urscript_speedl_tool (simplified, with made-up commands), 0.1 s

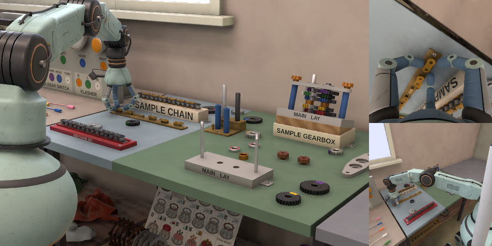R -229 465 1784, 0 100 1, 65 0 76, 31, tips 0 -23 133, 20 11 132, -20 12 133. Base. Camera 480, 0 28 96, 100 1 0

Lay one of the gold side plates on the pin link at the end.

speedl(in_tool([0.000, 0.000, 0.000, 0.00, 0.00, 0.00]), a=5)
rq_move(211)
set_thumb([0.000, 0.051, -0.005])
set_index([-0.038, -0.023, 0.005])
set_middle([0.042, -0.028, 0.008])
set_base([0.000, 0.000, 0.00])
